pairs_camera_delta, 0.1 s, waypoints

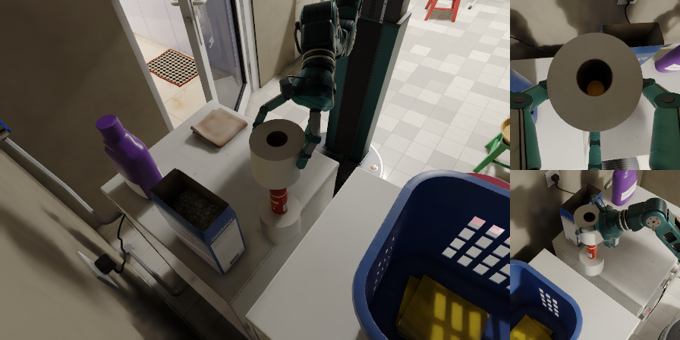R 68 -53 617, -33 83 45, -30 -54 78, 112, tips 0 -68 153, 58 33 153, -51 29 153. Camera 782, -9 -61 -79

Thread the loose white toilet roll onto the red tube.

position x=+0 y=-1 z=+0 rotation rx=-0.4 ry=-0.3 rz=-1.2 grip=-2 thumb thumb_x=+0 thumb_y=+1 thumb_z=+0 index index_x=-1 index_y=+0 index_z=+0 middle middle_x=+0 middle_y=+0 middle_z=+0
